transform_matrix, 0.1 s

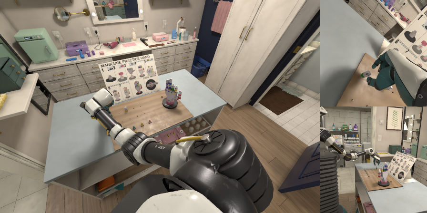R 654 -228 80, 0 0 -100, 94 -35 0, 16, tips 15 25 124, 15 69 125, 6 43 74, -10 40 66, -22 40 59. Base. Head -48 46. Camera 57 -63 677, 45 -52 -73, -74 -67 2
matrix: 0.346 0.938 -0.001 0.654 0.938 -0.346 -0.002 -0.228 -0.002 0.000 -1.000 0.080; gripper: 0.016; thumb: 0.015 0.025 0.124; index: 0.015 0.069 0.125; middle: 0.006 0.043 0.074; ring: -0.010 0.040 0.066; little: -0.022 0.040 0.059
base: 0.000 0.000 0.000
head: -0.836 0.799

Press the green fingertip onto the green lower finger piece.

matrix: 0.346 0.938 -0.003 0.655 0.938 -0.346 -0.002 -0.228 -0.002 -0.002 -1.000 0.080; thumb: 0.016 0.025 0.124; index: 0.015 0.068 0.125; ring: -0.010 0.040 0.065; little: -0.021 0.039 0.059
head: -0.833 0.799
